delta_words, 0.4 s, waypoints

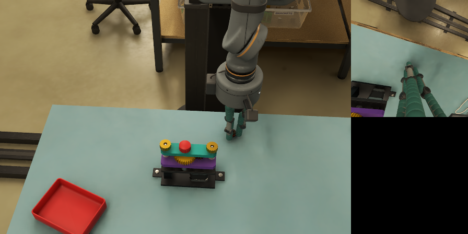R 123 841 672, 0 100 1, 57 -1 82, 15. Base. Camera 857, -2 76 65, 100 2 0

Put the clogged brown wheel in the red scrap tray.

R left 1 up 49 near 6 ccw 3 close 6
